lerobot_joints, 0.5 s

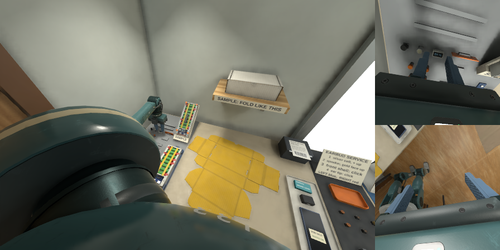R joints 30 107 -6 123 -64 102 -150, 284 -395 400, 0 0 -100, 0 -100 0, 110. L joints 15 49 12 57 -139 89 -6, 370 636 38, 1 1 -100, 43 -90 0, 35. Torso joints 478. Base. Head 47 41. Camera 87 61 612, 51 55 -66, 73 -68 0
{"right_j1.pos": 30.2, "right_j2.pos": 106.9, "right_j3.pos": -6.2, "right_j4.pos": 122.9, "right_j5.pos": -63.6, "right_j6.pos": 102.0, "right_j7.pos": -149.7, "right_grip.pos": 100, "left_j1.pos": 15.1, "left_j2.pos": 49.2, "left_j3.pos": 11.7, "left_j4.pos": 56.8, "left_j5.pos": -138.7, "left_j6.pos": 89.1, "left_j7.pos": -6.2, "left_grip.pos": 32, "t1.pos": 477.8, "forward.pos": 0.0, "left.pos": 0.0, "turn_left.pos": 0.0, "pan.pos": 46.9, "tilt.pos": 41.3}

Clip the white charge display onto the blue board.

{"right_j1.pos": 30.2, "right_j2.pos": 106.9, "right_j3.pos": -6.2, "right_j4.pos": 122.9, "right_j5.pos": -63.6, "right_j6.pos": 102.0, "right_j7.pos": -149.7, "right_grip.pos": 100, "left_j1.pos": 15.6, "left_j2.pos": 48.2, "left_j3.pos": 10.5, "left_j4.pos": 54.5, "left_j5.pos": -139.1, "left_j6.pos": 86.5, "left_j7.pos": -6.4, "left_grip.pos": 32, "t1.pos": 477.8, "forward.pos": -0.1, "left.pos": -0.2, "turn_left.pos": 0.0, "pan.pos": 46.9, "tilt.pos": 41.3}
